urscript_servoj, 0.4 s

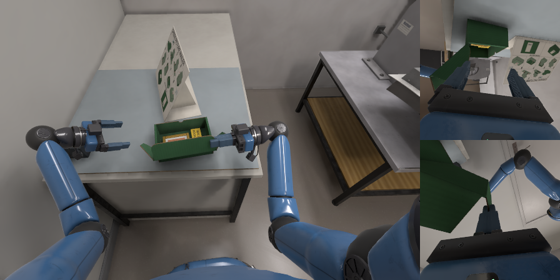R joints 10 12 96 95 -103 -58, 484 -68 231, -7 100 0, -97 -7 23, 2. L joints 26 23 94 62 -104 -79, 591 254 186, 38 -77 -52, 93 33 18, 85. Torso joints 726. Base. Camera 103 -9 763, 59 -7 -80, -12 -99 0
servoj([0.1761, 0.2173, 1.6798, 1.6542, -1.8058, -1.0041]) # right
rq_move(250) # right
servoj([0.4561, 0.4034, 1.6373, 1.0761, -1.8072, -1.3757]) # left
rq_move(26) # left
set_torso([0.726])
set_base([0.000, 0.000, 0.0000])

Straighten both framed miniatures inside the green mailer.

servoj([0.1525, 0.3537, 1.5566, 1.6435, -1.7762, -0.6830]) # right
rq_move(255) # right
servoj([0.4695, 0.2771, 1.7145, 1.2329, -1.6785, -1.3741]) # left
rq_move(139) # left
set_base([0.000, 0.000, 0.0001])
